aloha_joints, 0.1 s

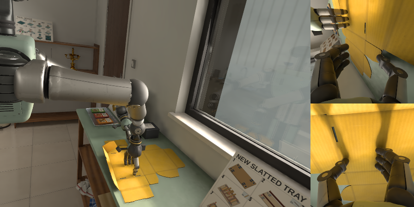R joints 87 8 -126 74 -53 7 75, 554 -64 20, 0 1 -100, 10 99 1, 67, tips 0 -43 145, 23 40 147, 0 42 147, -23 40 146. L joints 62 28 -84 38 -51 47 6, 644 150 52, 7 -83 -55, 14 55 -82, 69, tips 0 46 145, 23 -41 147, 0 -41 147, -23 -41 147. Torso joints 830. Base. Camera 145 -817 669, 52 80 -31, 85 -50 15
[1.077, 0.490, -1.469, 0.656, -0.898, 0.816, 0.096, 0.55, 0.000, 0.046, 0.145, 0.023, -0.041, 0.147, 0.000, -0.041, 0.147, -0.023, -0.041, 0.147, 1.525, 0.141, -2.202, 1.296, -0.928, 0.118, 1.311, 0.53, 0.000, -0.043, 0.145, 0.023, 0.040, 0.147, 0.000, 0.042, 0.147, -0.023, 0.040, 0.146, 0.830, 0.000, 0.000, 0.000]

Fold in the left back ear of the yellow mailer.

[1.083, 0.487, -1.473, 0.659, -0.904, 0.821, 0.097, 0.55, 0.000, 0.047, 0.145, 0.023, -0.041, 0.147, 0.000, -0.041, 0.147, -0.023, -0.041, 0.147, 1.499, 0.121, -2.218, 1.271, -0.916, 0.104, 1.305, 0.41, 0.000, -0.040, 0.146, 0.023, 0.055, 0.147, 0.000, 0.038, 0.147, -0.023, 0.040, 0.146, 0.828, 0.000, 0.000, 0.000]
